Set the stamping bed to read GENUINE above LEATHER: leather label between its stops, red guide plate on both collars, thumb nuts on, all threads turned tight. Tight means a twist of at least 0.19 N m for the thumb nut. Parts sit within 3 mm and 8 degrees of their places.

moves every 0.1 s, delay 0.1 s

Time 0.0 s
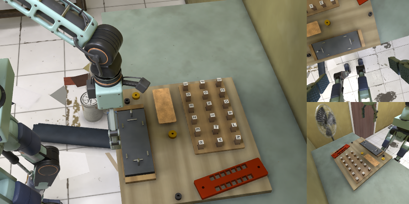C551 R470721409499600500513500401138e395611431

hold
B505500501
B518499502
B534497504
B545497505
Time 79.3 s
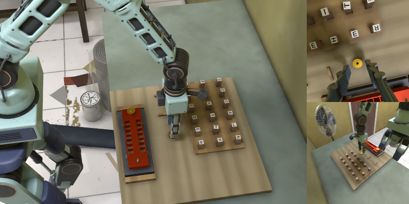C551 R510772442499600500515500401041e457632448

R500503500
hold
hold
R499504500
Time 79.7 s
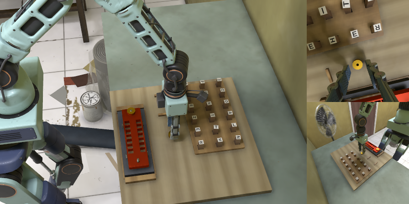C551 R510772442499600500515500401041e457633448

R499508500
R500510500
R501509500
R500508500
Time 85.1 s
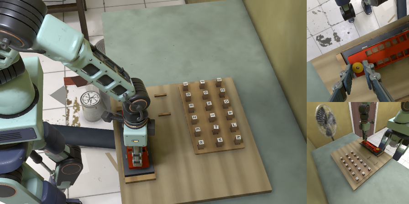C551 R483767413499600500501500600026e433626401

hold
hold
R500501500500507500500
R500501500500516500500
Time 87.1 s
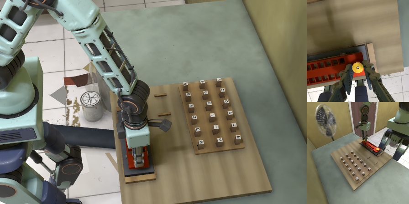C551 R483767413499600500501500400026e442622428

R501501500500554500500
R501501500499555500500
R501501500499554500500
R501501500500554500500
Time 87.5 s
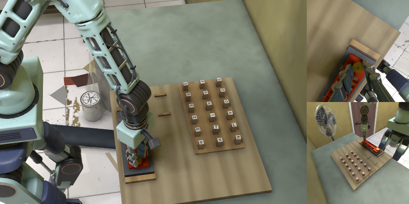C551 R483768413499600501434500425026e444622433

R500501500500554500500
R500501500499554500500
R500501500499553500500
R500500500500553500500
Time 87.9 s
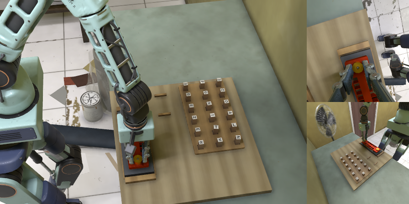C551 R483768413499600500400499508026e447623442

R500500500500554500500
R500500500500554500500
R500500500500554500500
R500500500500554501500
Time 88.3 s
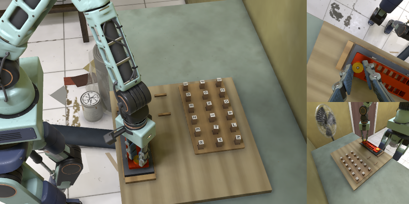C551 R483768413500600501430499571026e448625448

R500500500500554501500
R500500500500554501500
R500500500500553501500
R500500500500550500510
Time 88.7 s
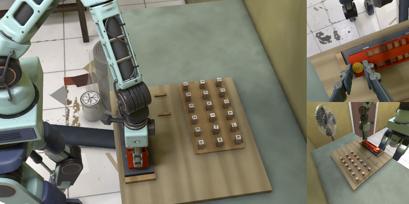C551 R483768413499600500514500599026e452630459

R500500500500537500509
R500500500500523500500
R500501500500510500500
hold
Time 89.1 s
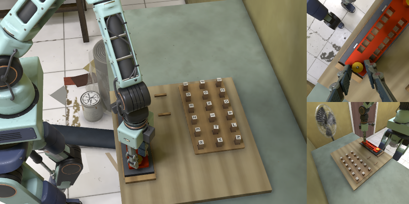C551 R483768413500600500551500586036e453633463

hold
hold
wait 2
R500500500500493500500
R500500500500484500500
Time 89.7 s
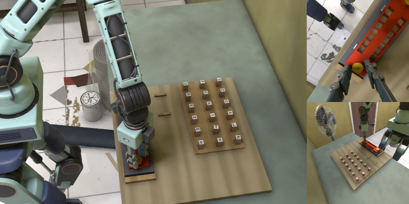C551 R483768413499600501547500588036e453632463

R500500500500469500500
R500500500500455500500
R500499500500449500500
R500500499500446500500
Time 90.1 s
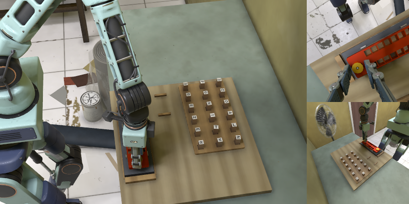C551 R483768413499600500499500600036e452630458

R500500500500446500500
R500500500500445500500
R500500500500446500500
R500500500500447500500
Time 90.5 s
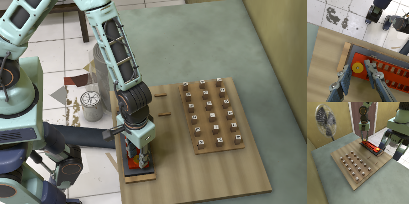C551 R483768413499600500426499567036e449626450

R500500500500446500500
R500499500500447500500
R500500500500446500500
R500500500500446500500
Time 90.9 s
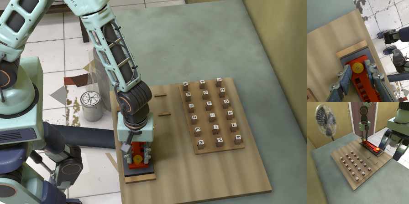C551 R483768413499600500402499480036e446623440

R500500500500447500500
R500500500500446501500
R500500500500446501500
R500500500501446500500
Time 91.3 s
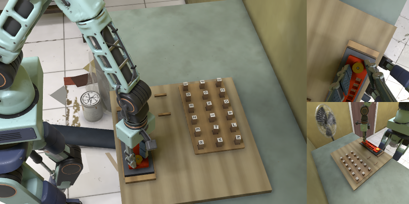C551 R483768413499600500440499420036e444622435

R500500500501446500500
R500500500500448500500
R500500500500446500500
R499500500500445500500
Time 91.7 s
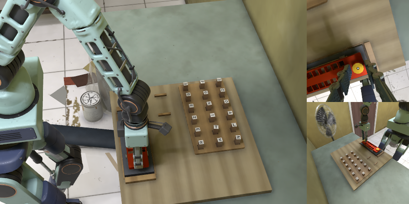C551 R483768413499600500527500404036e441622426

R499500500500446500500
R500500500500446500500
R500500500500446500500
R500500500500446500500
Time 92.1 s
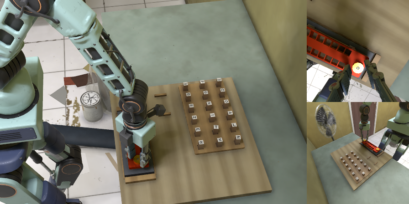C551 R483768413500600500589500455036e439622418

R500500500500447500500
R500500500500447500500
R500500500500445500500
R500500500500445500500
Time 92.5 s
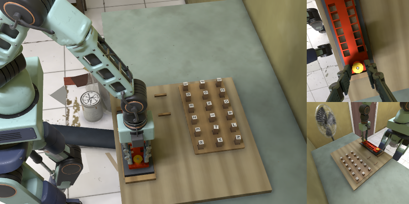C551 R483768413500600500594500535036e437623411

R500500500500446500500
R500500500500446500500
R500500500500448500500
R500500500500452500464
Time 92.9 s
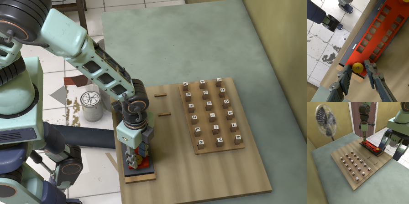C551 R483767413500600500539500592036e434625403

R500500500500463500500
R500501500500479500500
R500500500500497500500
R500500500500513500500
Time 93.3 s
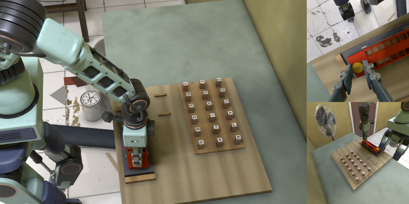C551 R483767413500600500505500600026e433627399

R500501500500531500500
R500501500500545500500
R500501500500552500500
R500501500500554500500
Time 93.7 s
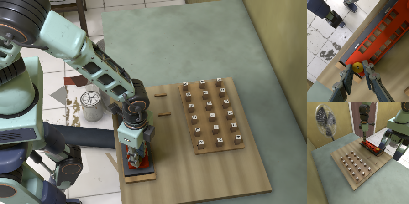C551 R483767413499600500561500579026e435625405

R500501500500554500500
R500501500500554500500
R500501500500554500500
R500501501500554500500
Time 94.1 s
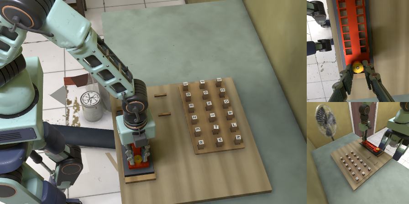C551 R483768413499600500600501508026e438623413

R500501501500553500500
R500501501500554500500
R500501500500553499500
R500501500500553499500
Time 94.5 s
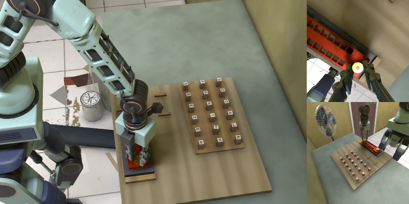C551 R483768413499600500580501441026e439622419

R500501500500554500500
R500501501500555500500
R500501500500553500500
R500501500500554500500
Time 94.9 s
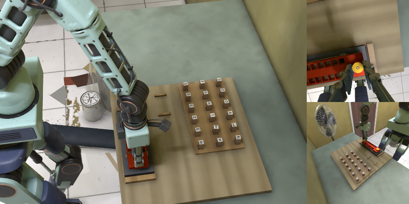C551 R483768413500600501501501400026e442621427

R500501500500554500500
R500501500500554500500
R500501500500553500500
R500501500500554500500
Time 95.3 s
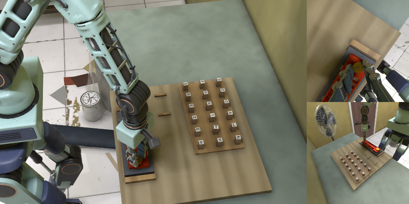C551 R483768413500600500427500432026e444622434

R500501500500554500500
R500501500500555500500
R500501500500553500500
R500501500500553500500e507506521
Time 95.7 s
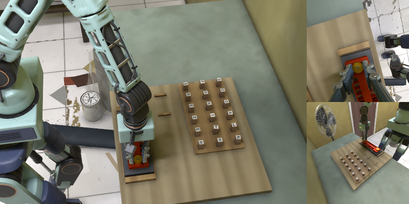C551 R483768413499600500400499507026e447624442

R500501500500554500500
R500501500500555500500
R500501500500554500500
R500501500500553500500
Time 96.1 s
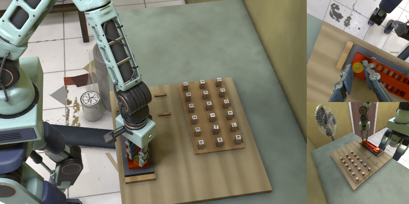C551 R483768413499600500430499571026e449626449

R500501500500554500500
R500501500500554500500
R500501500500553500500
R500501500500550500510
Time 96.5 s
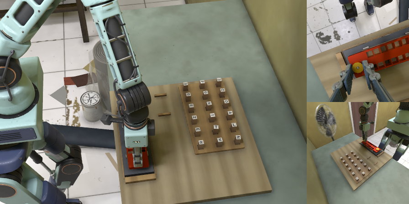C551 R483768413499600500505500600026e452629458

R500501500500536500500
R500500500500522500500
R499500500500510500500
hold
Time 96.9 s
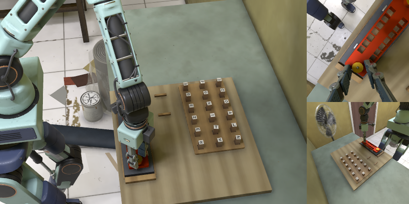C551 R483768413499600500551500586036e454633464

hold
hold
R500500500500493500500
R500500500500484500500
R500500500500469500500
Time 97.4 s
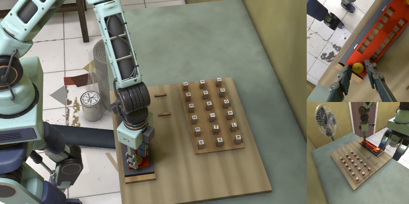C551 R483768413499600500548500588036e453633463

R500500500500455500500
R500500500500448500500
R500500500500447500500
R500500500500447500500
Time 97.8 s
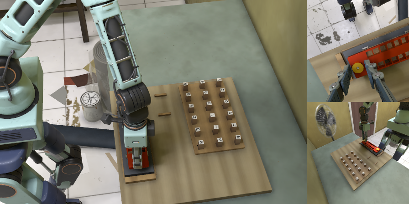C551 R483768413499600500488500599036e451629457

R500500500500446500500
R500500500500445500500
R500499500500447500500
R500500500500446500500
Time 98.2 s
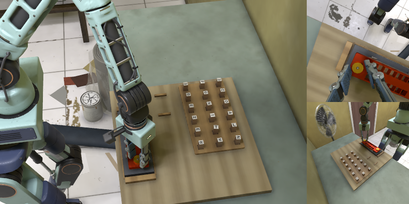C551 R483768413499600500419499559036e449625448

R500500500500446500500
R500500500500446500500
R500500500500446500500
R500500500500447500500
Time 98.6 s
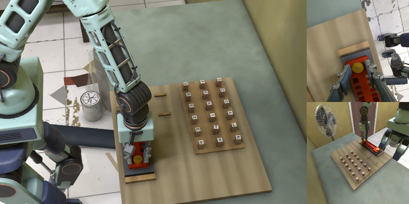C551 R483768413500600500404500471036e445623438

R500500500500445500500
R500500500500446500500
R500500500500446501500
R500500500500446501500
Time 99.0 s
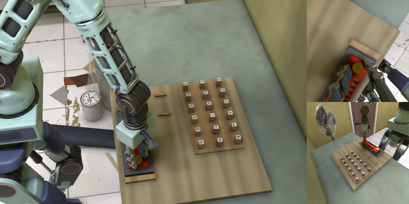C551 R483768413500600500457500410036e443622431

R500500500500446500500
R500500500500447500500
R499500500500446500500
R500500500500447500500
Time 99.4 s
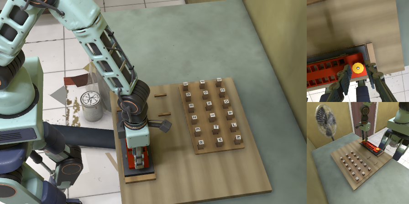C551 R483768413499600500528500404036e442622426

R500500500500446500500
R500500500500446500500
R500500500500446500500
R500500500500446500500
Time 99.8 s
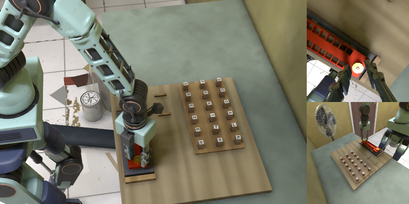C551 R483768413500600500593500465036e439622417

R500500500500447500500
R500500500500446500500
R500500500500446500500
R500500500500446500500
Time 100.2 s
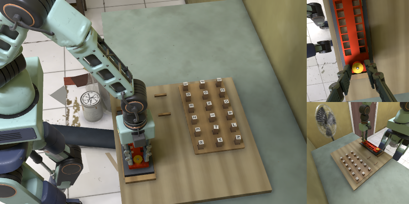C551 R483768413500600500590500544036e436624409

R500500500500446500500
R500500500500448501500
R500500500500451500464
R500500500500464500500
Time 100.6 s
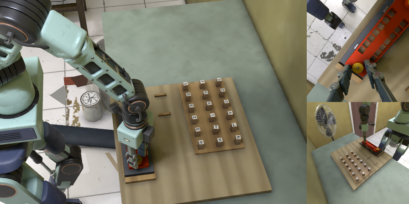C551 R483768413499600500538500593036e434626403

R499500500500480500500
R500500500500498500500
R500501500500513500500
R500501500500530500500
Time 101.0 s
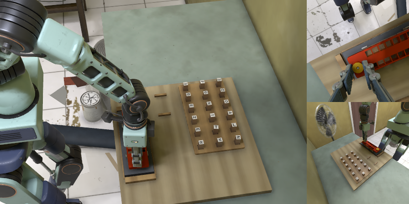C551 R483768413499600500505500600025e433627400

R500501500500545500500
R500501500500553500500
R500501500500555500500
R500501500500553500500
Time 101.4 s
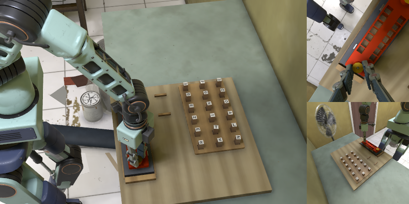C551 R483768413499600500562500579025e435625406

R500501500500554500500
R500501500500554500500
R500501500500553500500
R500501500500554500500
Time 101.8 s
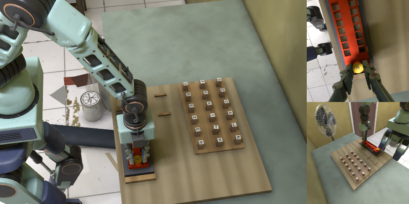C551 R483768413499600500600501509025e438623413

R500501500500553500500
R500501500500554500500
R500501500500555500500
R500501500500554500500
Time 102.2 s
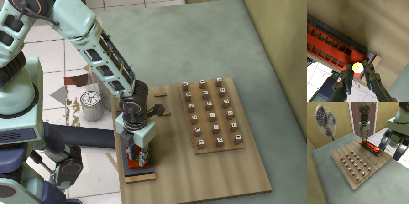C551 R483768413499600501566501425025e440622422

R500500500500553500500
R500500500500553500500
R500500500500554500500
R500501500500554500500
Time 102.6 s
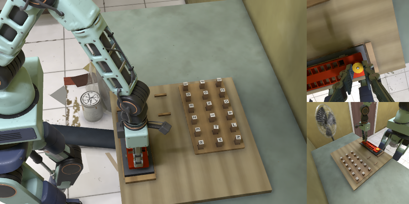C551 R483768413500600501501501400025e442622427

R500501500500554500500
R500501500500554500500
R500501500500554500500
R500501500500554500500
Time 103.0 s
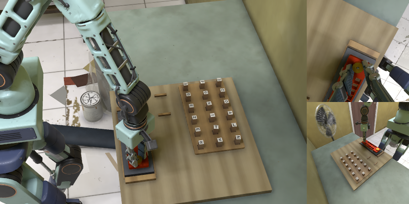C551 R483768413500600500421500439025e445623436

R500501500500554500500
R500501500500554500500
R500501500500553500500
R500501500500553500500
